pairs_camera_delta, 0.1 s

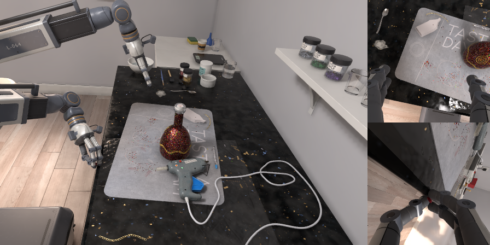R -311 142 943, 45 88 -18, 64 -46 -62, 0, tips 0 -7 145, 12 8 146, -12 5 145. L -150 -194 1065, 25 73 64, 26 58 -77, 126, tips 0 75 146, 12 -74 147, -12 -74 147. Camera 690, 11 -82 -56

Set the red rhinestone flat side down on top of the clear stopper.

R: position x=+0 y=-3 z=-2 thumb thumb_x=+0 thumb_y=+2 thumb_z=-1 index index_x=+0 index_y=-2 index_z=-1 middle middle_x=+0 middle_y=+0 middle_z=+0 | L: position x=+0 y=+0 z=+0 grip=-1 thumb thumb_x=+0 thumb_y=+0 thumb_z=+0 index index_x=+0 index_y=+0 index_z=-1 middle middle_x=+0 middle_y=+0 middle_z=+0
